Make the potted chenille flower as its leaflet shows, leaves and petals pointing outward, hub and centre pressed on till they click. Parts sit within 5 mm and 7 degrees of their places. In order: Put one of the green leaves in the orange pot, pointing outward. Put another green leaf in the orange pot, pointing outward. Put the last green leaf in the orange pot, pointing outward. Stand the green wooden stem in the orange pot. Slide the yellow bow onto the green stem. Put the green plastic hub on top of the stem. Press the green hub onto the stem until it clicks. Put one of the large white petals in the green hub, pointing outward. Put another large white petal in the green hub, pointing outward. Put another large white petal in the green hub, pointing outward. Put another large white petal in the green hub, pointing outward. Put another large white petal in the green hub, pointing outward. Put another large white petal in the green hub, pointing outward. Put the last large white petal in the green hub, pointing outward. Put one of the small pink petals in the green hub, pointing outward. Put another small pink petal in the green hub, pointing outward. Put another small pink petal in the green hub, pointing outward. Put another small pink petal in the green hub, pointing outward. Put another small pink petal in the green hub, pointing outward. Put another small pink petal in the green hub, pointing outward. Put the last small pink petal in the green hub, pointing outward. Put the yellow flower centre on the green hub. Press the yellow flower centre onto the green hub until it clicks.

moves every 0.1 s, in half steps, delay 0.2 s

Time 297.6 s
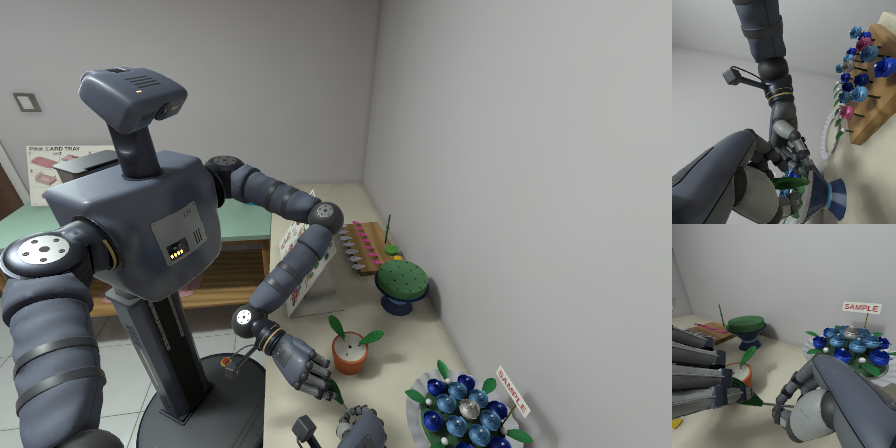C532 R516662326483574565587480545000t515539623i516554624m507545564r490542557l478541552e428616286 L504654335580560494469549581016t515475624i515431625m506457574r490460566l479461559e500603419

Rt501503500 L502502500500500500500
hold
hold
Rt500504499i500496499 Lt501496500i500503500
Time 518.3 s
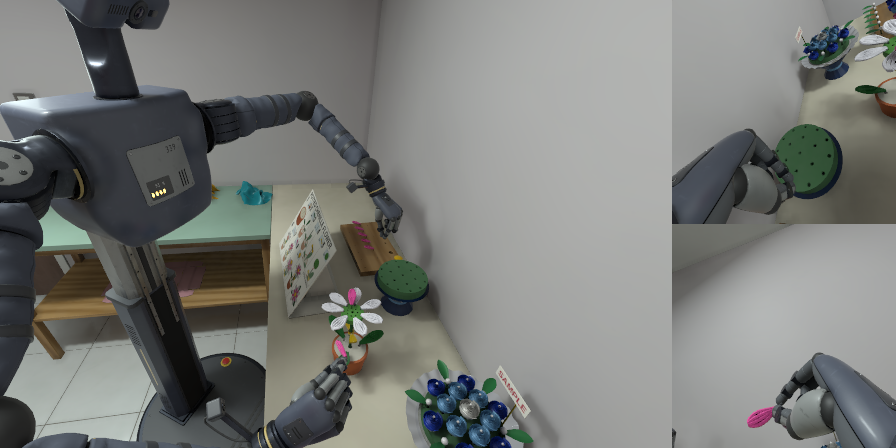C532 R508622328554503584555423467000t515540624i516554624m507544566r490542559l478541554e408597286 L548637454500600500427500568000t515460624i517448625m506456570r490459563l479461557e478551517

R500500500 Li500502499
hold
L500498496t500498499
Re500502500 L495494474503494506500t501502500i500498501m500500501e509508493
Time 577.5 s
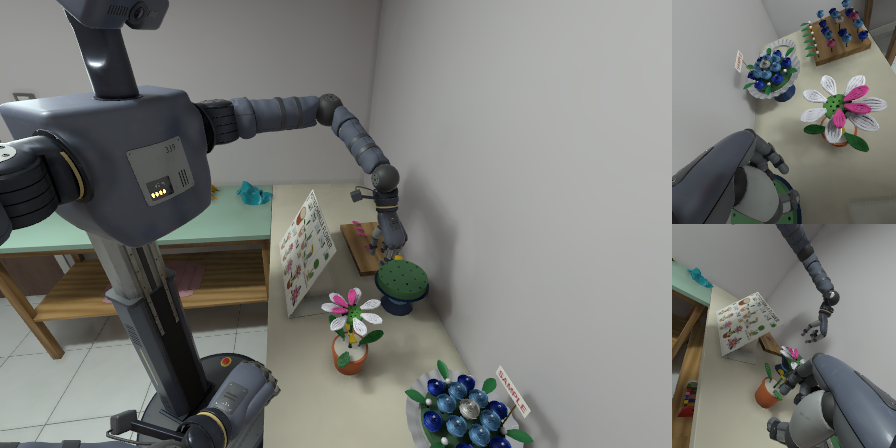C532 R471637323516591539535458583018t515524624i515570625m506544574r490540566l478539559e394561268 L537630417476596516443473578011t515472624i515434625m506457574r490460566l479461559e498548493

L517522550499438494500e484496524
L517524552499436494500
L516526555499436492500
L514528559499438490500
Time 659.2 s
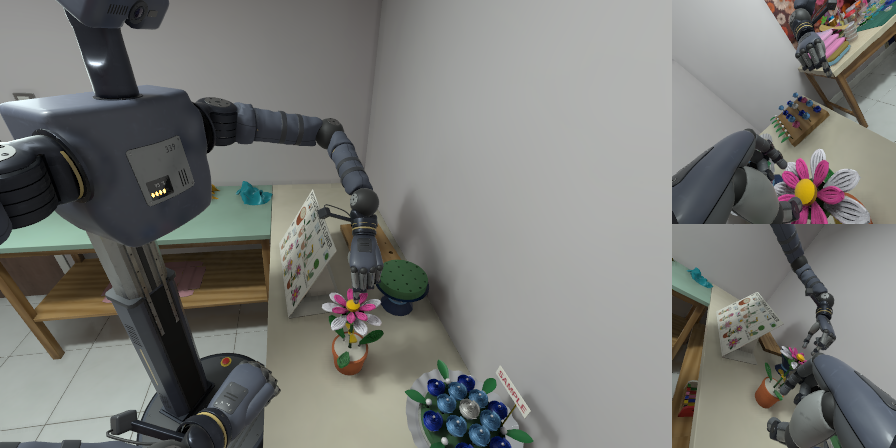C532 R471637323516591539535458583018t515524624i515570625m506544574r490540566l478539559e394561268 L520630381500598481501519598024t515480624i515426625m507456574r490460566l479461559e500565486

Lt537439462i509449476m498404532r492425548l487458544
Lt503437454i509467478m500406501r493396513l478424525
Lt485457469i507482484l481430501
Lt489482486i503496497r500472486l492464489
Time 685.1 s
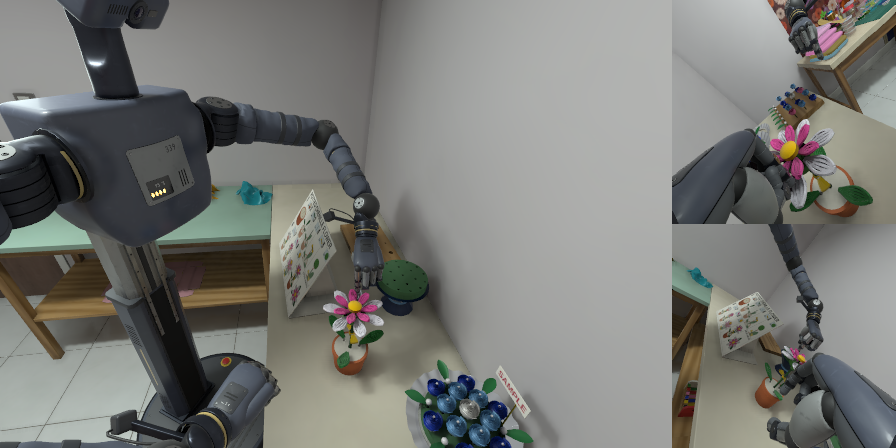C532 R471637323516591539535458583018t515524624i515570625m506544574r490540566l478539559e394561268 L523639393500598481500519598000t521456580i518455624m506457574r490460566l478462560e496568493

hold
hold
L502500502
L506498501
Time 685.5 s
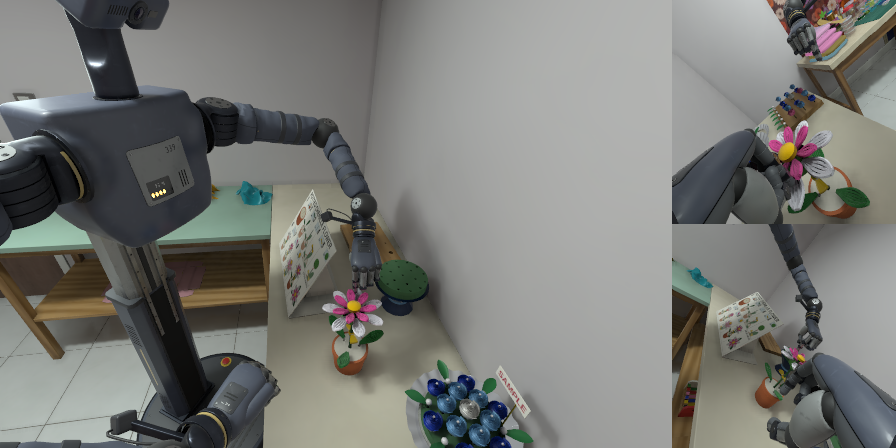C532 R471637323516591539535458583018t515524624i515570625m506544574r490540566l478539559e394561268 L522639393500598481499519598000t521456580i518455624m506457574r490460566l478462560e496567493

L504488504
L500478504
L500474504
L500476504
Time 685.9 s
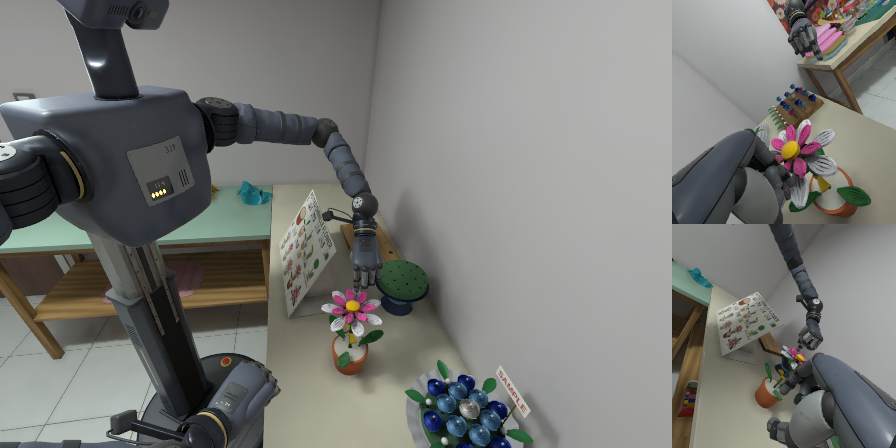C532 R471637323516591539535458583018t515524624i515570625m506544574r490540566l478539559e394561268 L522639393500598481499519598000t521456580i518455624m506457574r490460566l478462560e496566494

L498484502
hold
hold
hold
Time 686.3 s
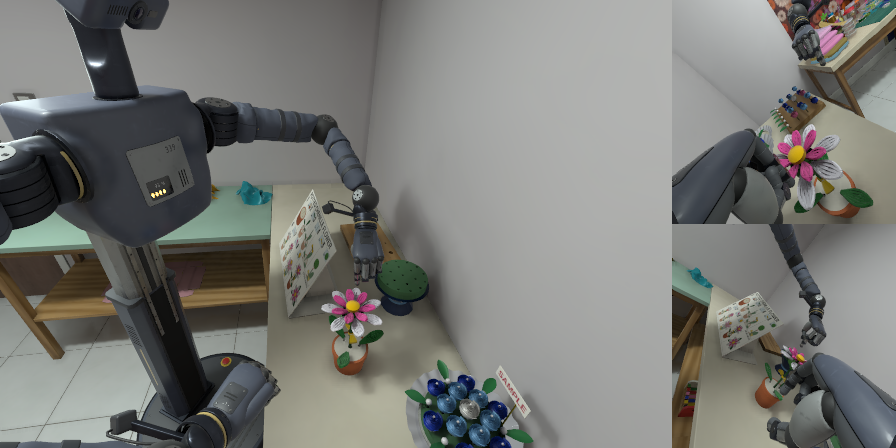C532 R471637323516591539535458583018t515524624i515570625m506544574r490540566l478539559e394561268 L522634394500598481499519598000t521456580i518455624m506457574r490460566l478462560e495564495

L497494508
L492492519
L487504528
L481524530
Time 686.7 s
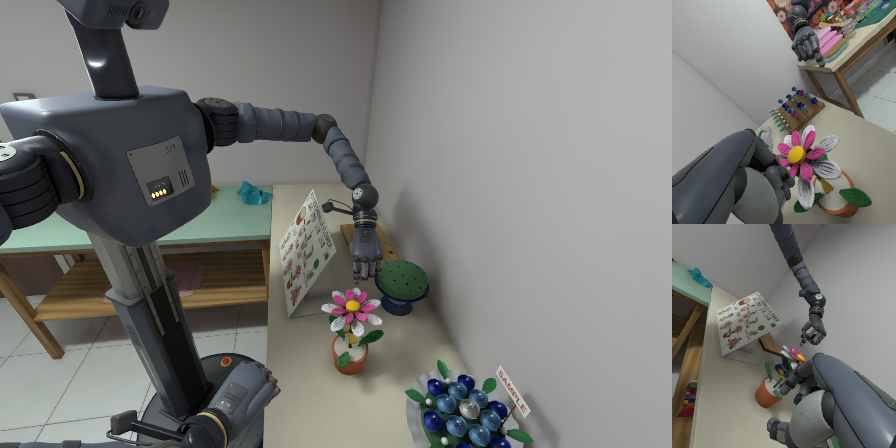C532 R471637323516591539535458583018t515524624i515570625m506544574r490540566l478539559e394561268 L522633395500598481499519598000t521456580i518455624m506457574r490460566l478462560e495564496

L486538522
L495544509
L500538498e505516487
L501528494e507508487
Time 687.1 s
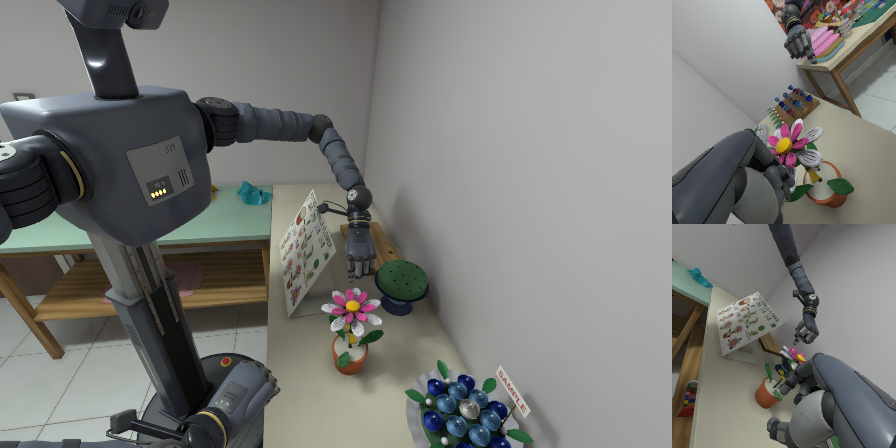C532 R471637323516591539535458583018t515524624i515570625m506544574r490540566l478539559e394561268 L519637401500598481500519598000t521456580i518455624m506457574r490460566l478462560e492565500

L504514496
L510504497
L512500497
L512500499
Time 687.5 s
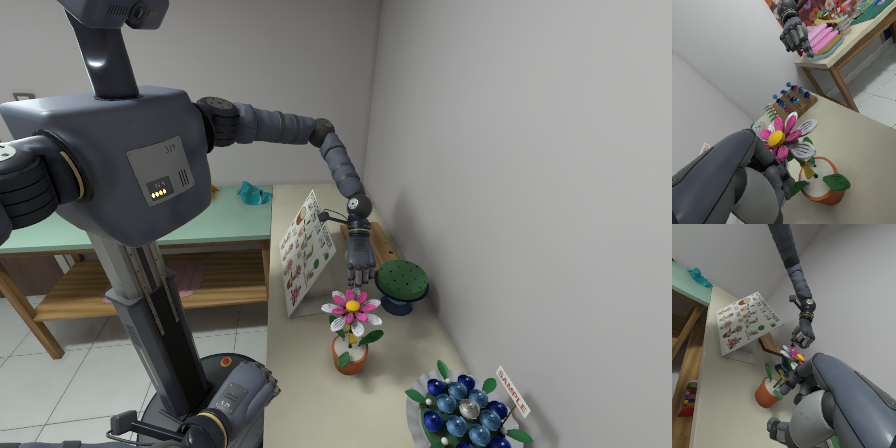C532 R471637323516591539535458583018t515524624i515570625m506544574r490540566l478539559e394561268 L520644400500598481499519598000t521456580i518455624m506457574r490460566l478462560e493568498

L508500499
hold
L496498500
L492496501
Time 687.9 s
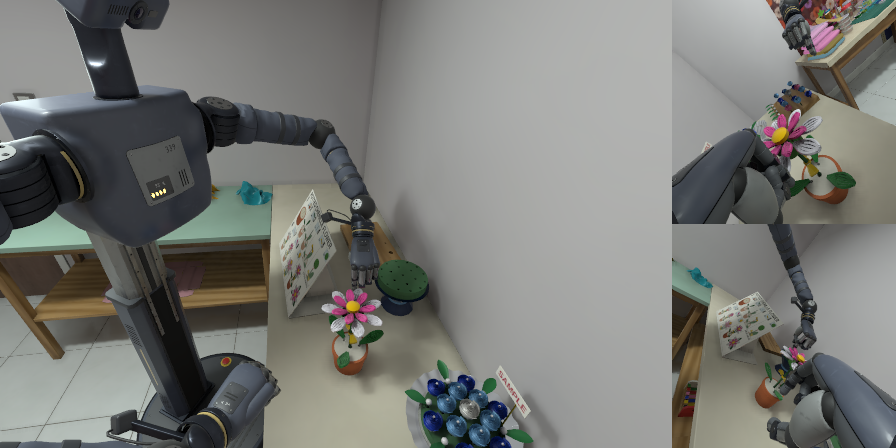C532 R471637323516591539535458583018t515524624i515570625m506544574r490540566l478539559e394561268 L522644399500598481499519598000t521456580i518455624m506457574r490460566l478462560e493569497

L494486503
L498474504
L500460504
L500448498
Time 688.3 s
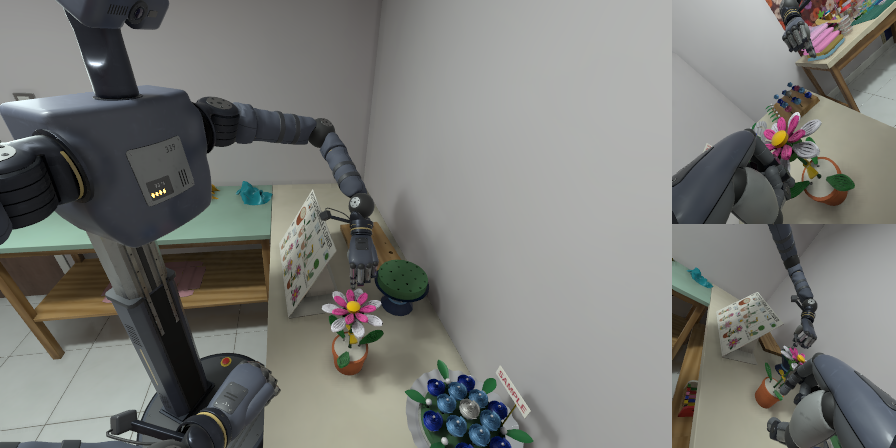C532 R471637323516591539535458583018t515524624i515570625m506544574r490540566l478539559e394561268 L521642400500598481499519598000t521456580i518455624m506457574r490460566l478462560e493568498

L503440490
L506440479e511470491
L512450465
L515464450
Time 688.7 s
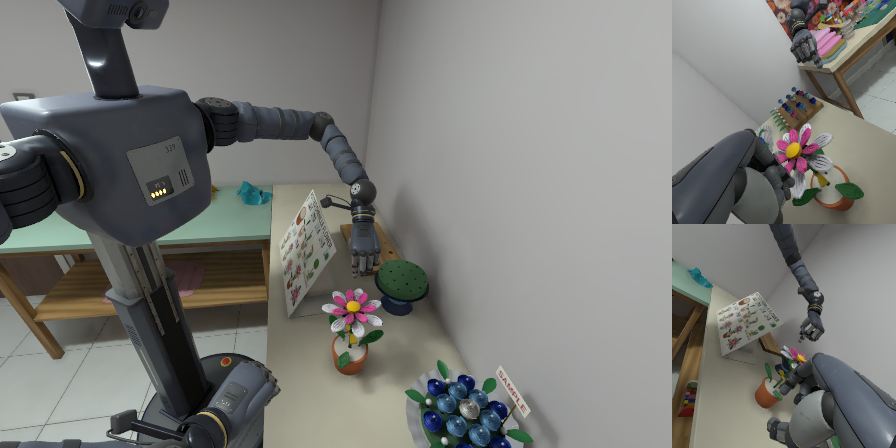C532 R471637323516591539535458583018t515524624i515570625m506544574r490540566l478539559e394561268 L521630399500598481499519598000t521456580i518455624m506457574r490460566l478462560e493563500

L518480440
L520492438
L517500446
L512500461
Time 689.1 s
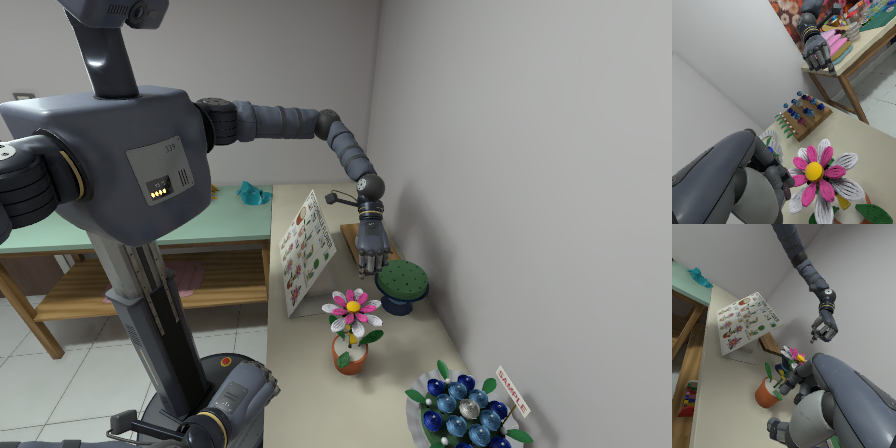C532 R471637323516591539535458583018t515524624i515570625m506544574r490540566l478539559e394561268 L525623387500598481500519598000t521456580i518455624m506457574r490460566l478462560e498560492

L506500479
hold
hold
hold
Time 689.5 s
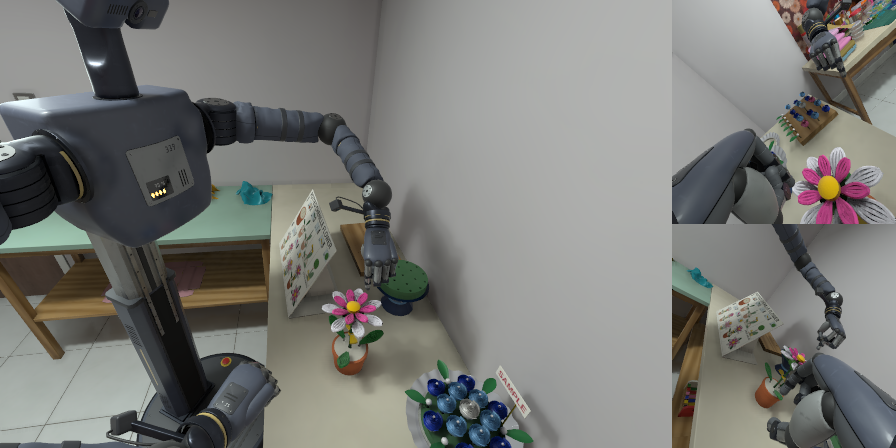C532 R471637323516591539535458583018t515524624i515570625m506544574r490540566l478539559e394561268 L527624380500598481500519598000t521456580i518455624m506457574r490460566l478462560e501561484

L497500486
L491500473
L488504457e514490464
L487510447
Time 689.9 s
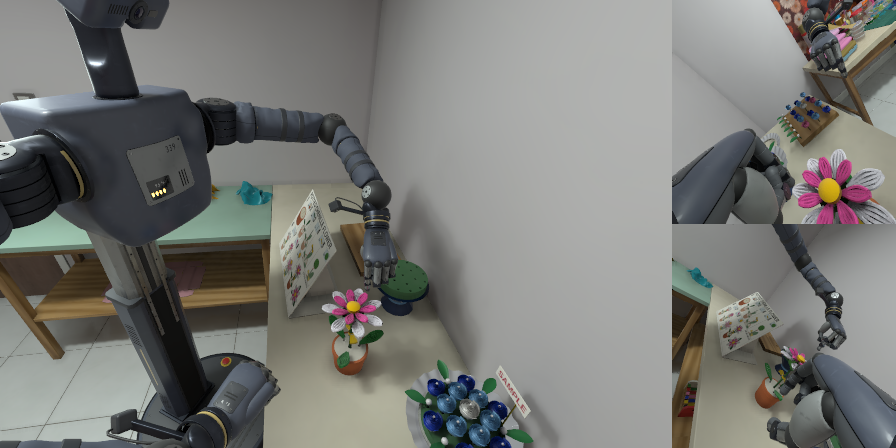C532 R471637323516591539535458584018t515524624i515570625m506544574r490540566l478539559e394561268 L526623378500598481499519598000t521456580i518455624m506457574r490460566l478462560e502561483

L489528453
L490550465
L494558481
L497552492
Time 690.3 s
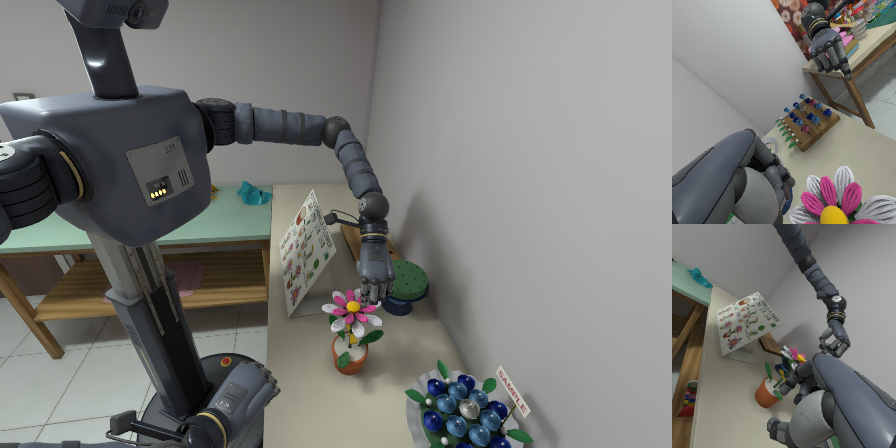C532 R471637323516591539535458583018t515524624i515570625m506544574r490540566l478539559e394561268 L524628368500598481499519598000t521456580i518455624m506457574r490460566l478462560e505561475

L500540496
L500528496
L502514500
L504504504
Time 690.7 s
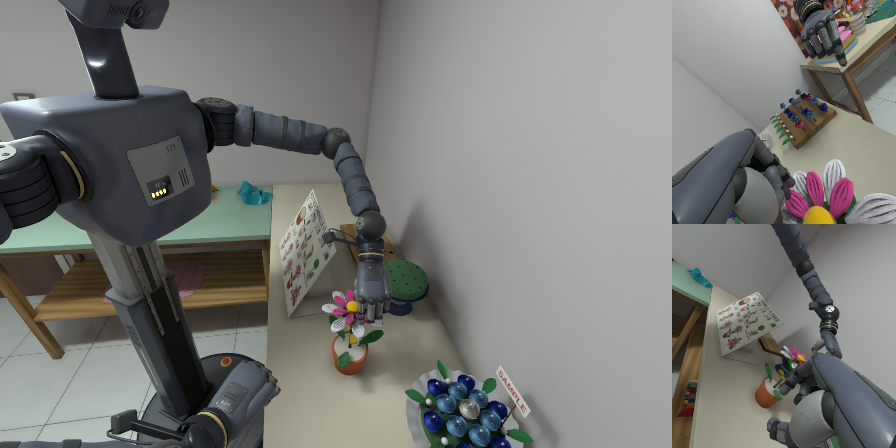C532 R471637323516591539535458583018t515524624i515570625m506544574r490540566l478539559e394561268 L523639366500598481500519598000t521456580i518455624m506457574r490460566l478462560e505568470

L507500507
L507500507
hold
hold
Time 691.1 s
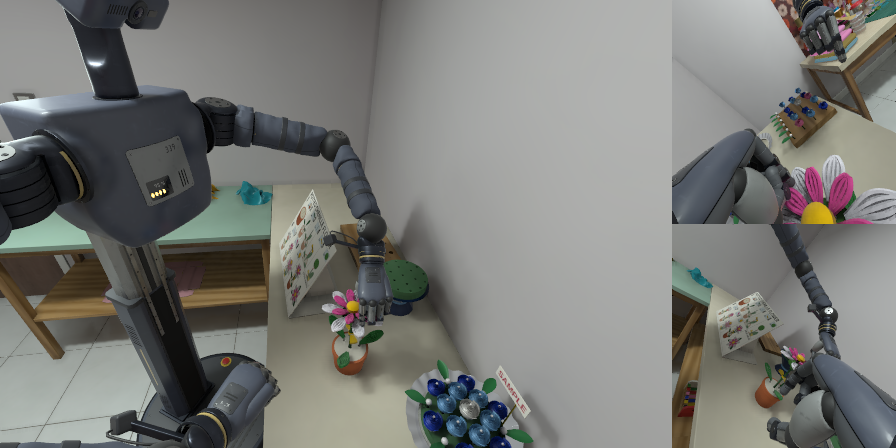C532 R471637323516591539535458583018t515524624i515570625m506544574r490540566l478539559e394561268 L525640367500598481499519598000t521456580i518455624m506457574r490460566l478462560e504569470

L498498496
L495496494
L496488498e504486498
L498478504e503480506
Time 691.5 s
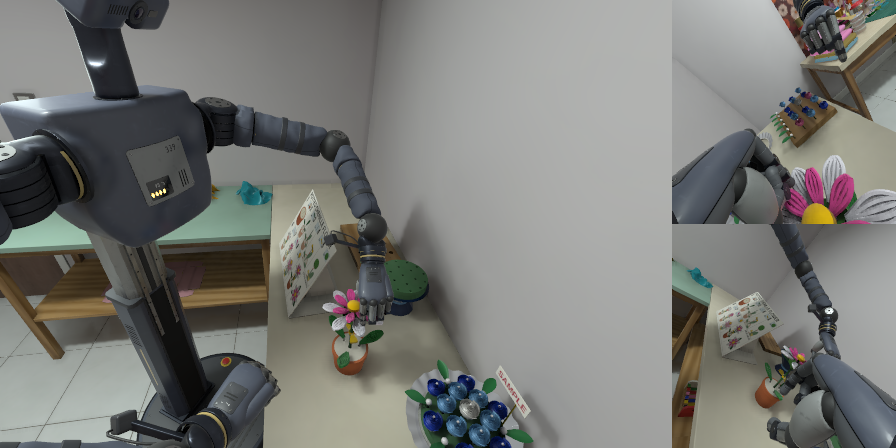C532 R471637323516591539535458583018t515524624i515570625m506544574r490540566l478539559e394561268 L525640367500598481499519598000t521456580i518455624m506457574r490460566l478462560e504569470

L499474506e501478512
L499474506
hold
hold
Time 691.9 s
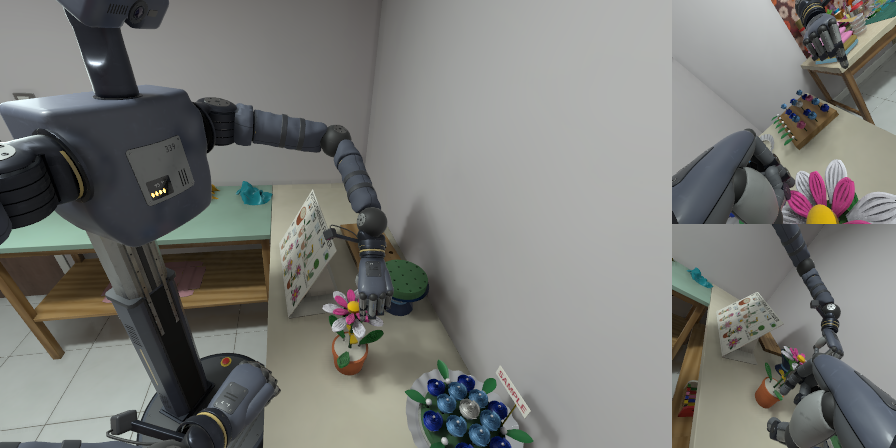C532 R471637323516591539535458583018t515524624i515570625m506544574r490540566l478539559e394561268 L524636367500598481500519598000t521456580i518455624m506457574r490460566l478462560e505566471

L500500500
hold
hold
hold
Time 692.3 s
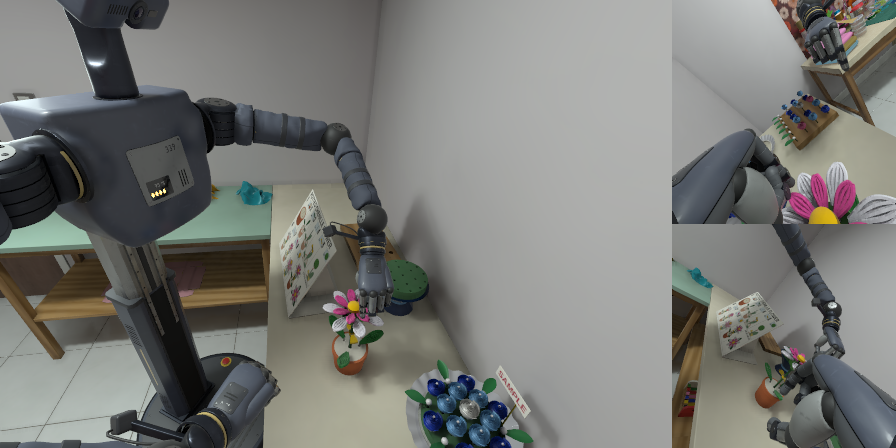C532 R471637323516591539535458583018t515524624i515570625m506544574r490540566l478539559e394561268 L524634367500598481499519598000t521456580i518455624m506457574r490460566l478462560e505565472

hold
L493494509
L482490518
L465492530
L452496541
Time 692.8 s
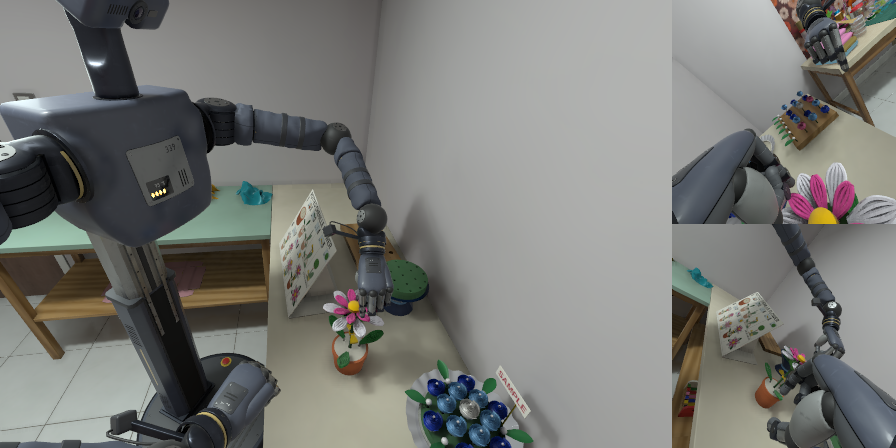C532 R471637323516591539535458583018t515524624i515570625m506544574r490540566l478539559e394561268 L523633368500598481499519598000t521456580i518455624m506457574r490460566l478462560e505564473

L445498548
L443502550e485482546
L443510548e483486546
L446520544e482498540
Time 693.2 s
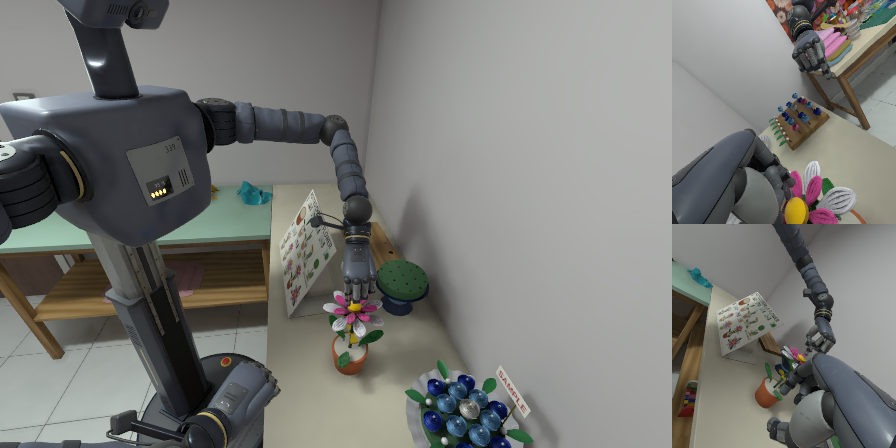C532 R471637323516591539535458583018t515524624i515570625m506544574r490540566l478539559e394561268 L514632376500598481499519598000t521456580i518455624m506457574r490460566l478462560e502560482

L459534532
L472544519
L484542506
L496532496
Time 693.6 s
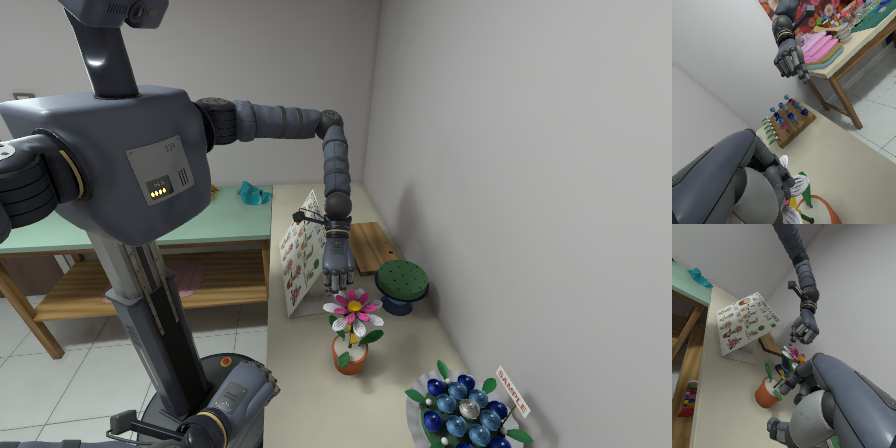C532 R471637323516591539535458583018t515524624i515570625m506544574r490540566l478539559e394561268 L503637386500598481499519598000t521456580i518455624m506457574r490460566l478462560e499560490

L499516492
L501504492
L501500492
L499500492
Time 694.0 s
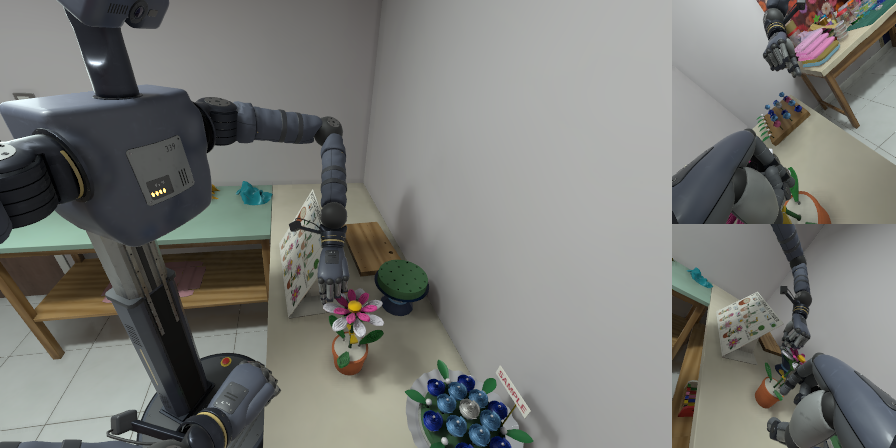C532 R471637323516591539535458583018t515524624i515570625m506544574r490540566l478539559e394561268 L501643386500598481500519598000t521456580i518455624m506457574r490460566l478462560e499564489

hold
hold
L500500502
L501498506
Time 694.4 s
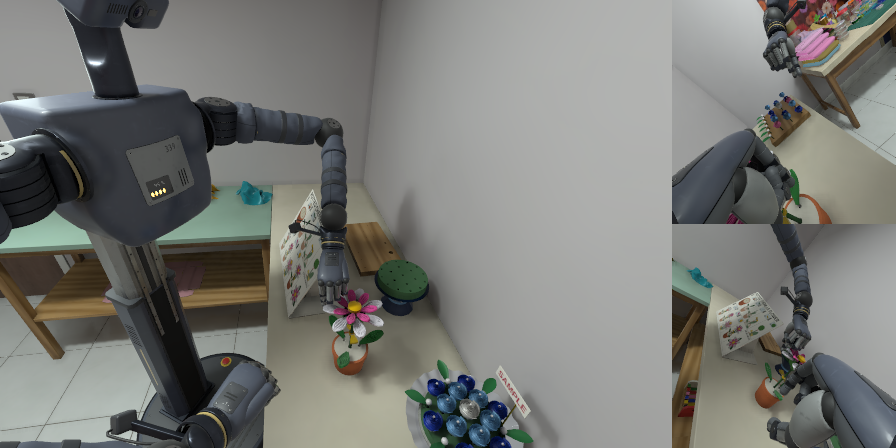C532 R471637323516591539535458583018t515524624i515570625m506544574r490540566l478539559e394561268 L501644384500598481499519598000t521456580i518455624m506457574r490460566l478462560e499565488

L499488508
L499476508
L501472506
L500474504
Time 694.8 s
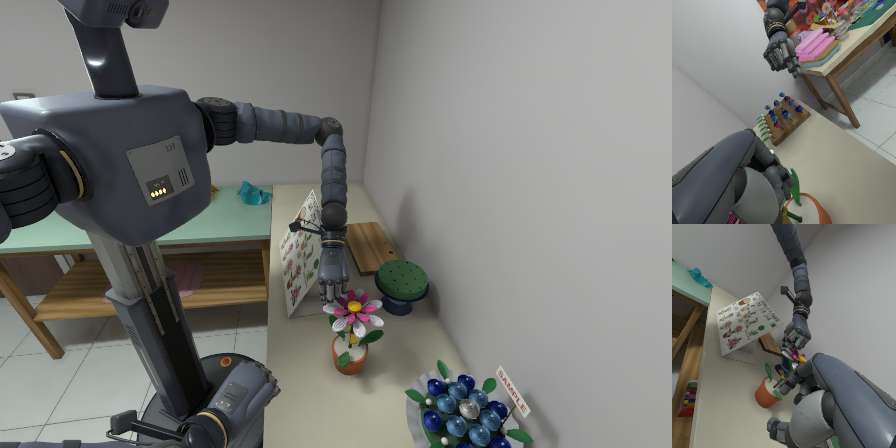C532 R471637323516591539535458583018t515524624i515570625m506544574r490540566l478539559e394561268 L501643385500598481500519598000t521456580i518455624m506457574r490460566l478462560e499564489

L498486502
hold
L500500500
hold
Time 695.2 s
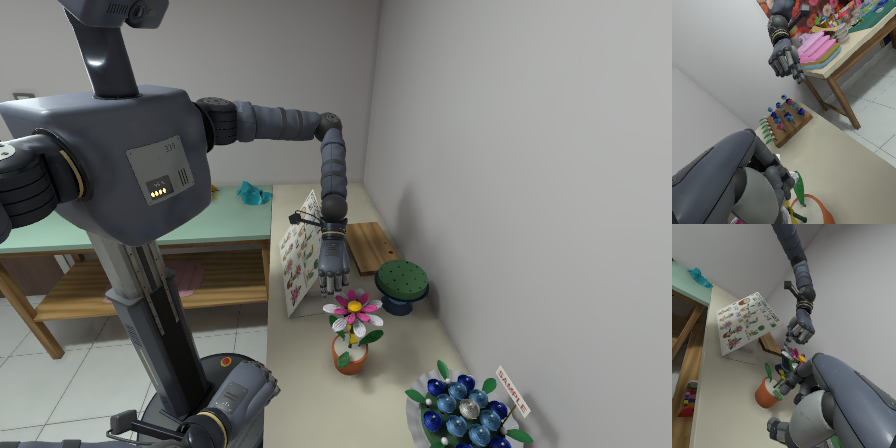C532 R471637323516591539535458583018t515524624i515570625m506544574r490540566l478539559e394561268 L501638386500598481500519598000t521456580i518455624m506457574r490460566l478462560e498562491

L500498500
L504488504
L511480507
L526482515
L538492522e497484508
L542506520e497494508
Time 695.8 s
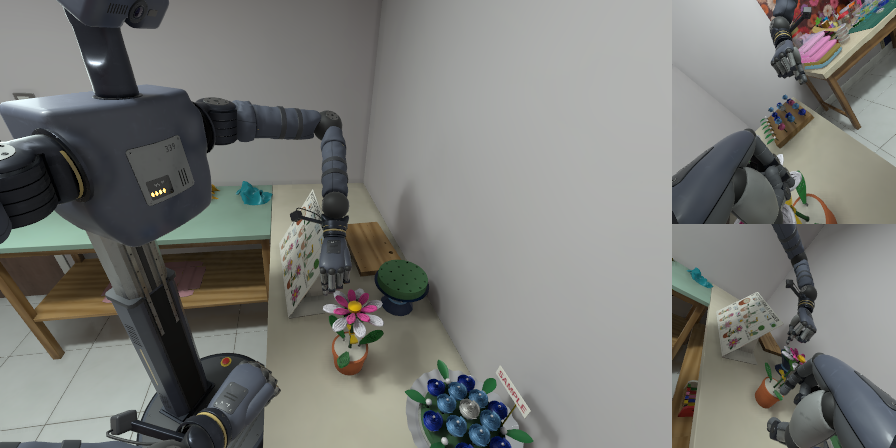C532 R471637323516591539535458583018t515524624i515570625m506544574r490540566l478539559e394561268 L502635387500598481499519598000t521456580i518455624m506457574r490460566l478462560e498560492

L536518514
L519524504
L504524498
L499514494
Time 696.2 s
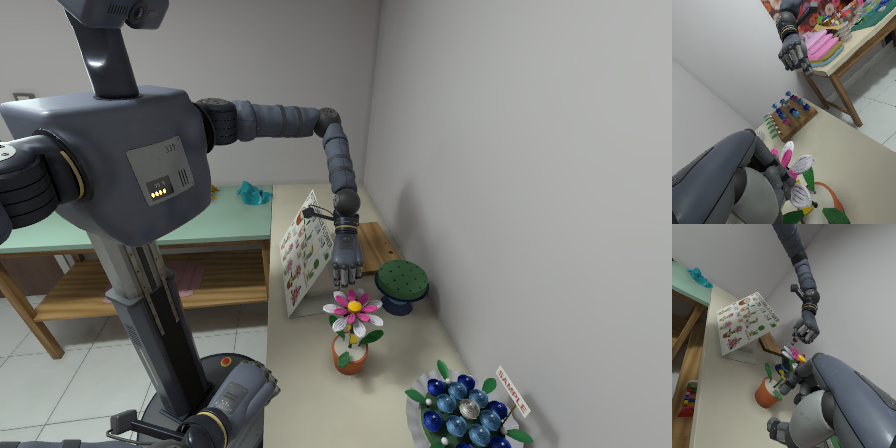C532 R471637323516591539535458583018t515524624i515570625m506544574r490540566l478539559e394561268 L511636391500598481499519598000t521456580i518455624m506457574r490460566l478462560e497559493

L497504494
L495500494
L495500494
hold
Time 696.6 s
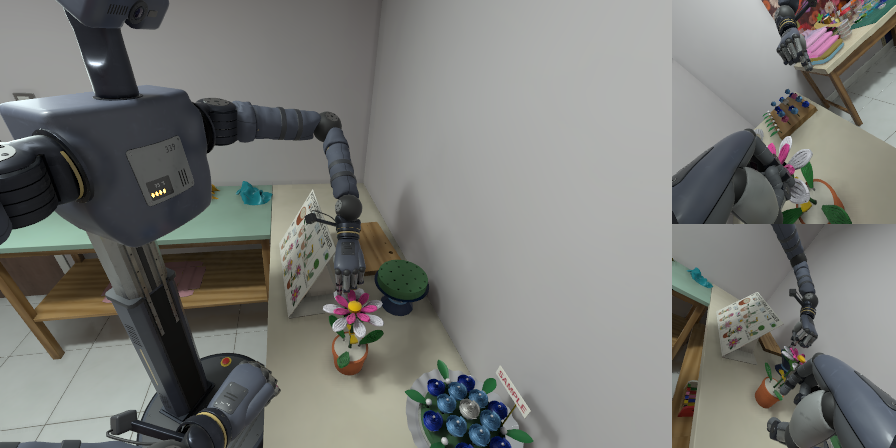C532 R471637323516591539535458583018t515524624i515570625m506544574r490540566l478539559e394561268 L511639390500598481499519598000t521456580i518455624m506457574r490460566l478462560e498561492

hold
L500498504
L503496506
L503486506
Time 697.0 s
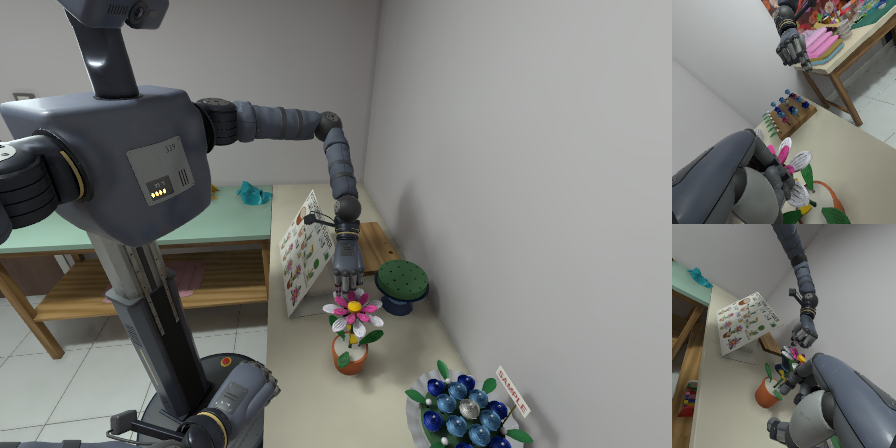C532 R471637323516591539535458583018t515524624i515570625m506544574r490540566l478539559e394561268 L511640389500598481500519598000t521456580i518455624m506457574r490460566l478462560e498561491

L503474506
L504456502
L508444497e499474506
L521442486e505476493
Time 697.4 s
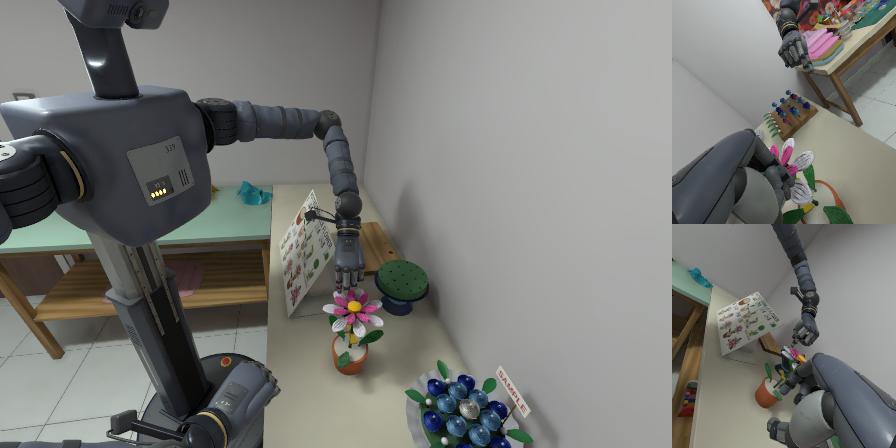C532 R471637323516591539535458583018t515524624i515570625m506544574r490540566l478539559e394561268 L511637390500598481499519598000t521456580i518455624m506457574r490460566l478462560e497560493

L536452476e510486483
L549470467e517500468
L555488464e520504460
L549498467
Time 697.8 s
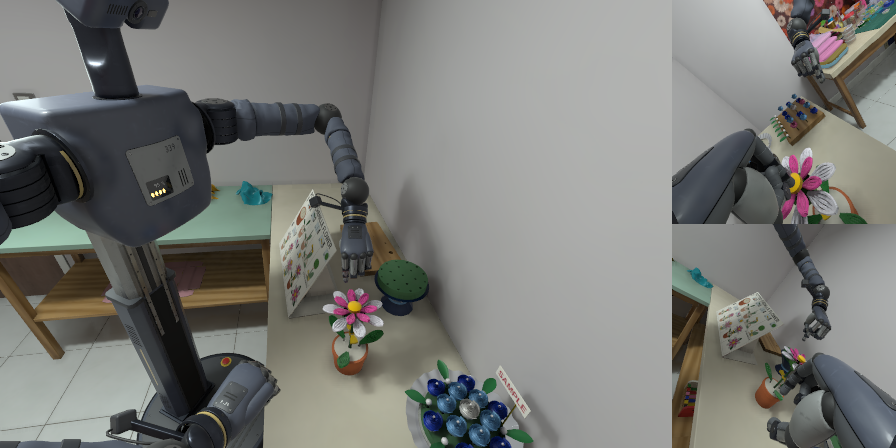C532 R471637323516591539535458583018t515524624i515570625m506544574r490540566l478539559e394561268 L516625388500598481500519598000t521456580i518455624m506457574r490460566l478462560e498555492

L540500474
L521500486
hold
hold
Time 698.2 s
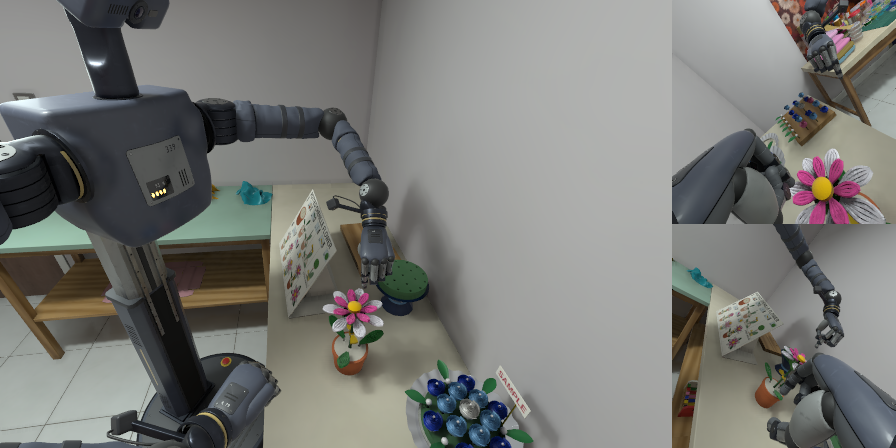C532 R472637323516591539535458583018t515524624i515570625m506544574r490540566l478539559e394561268 L526623381500598481500519598000t521456580i518455624m506457574r490460566l478462560e502557484

L500500502
L504500500
L513500491
L522504482
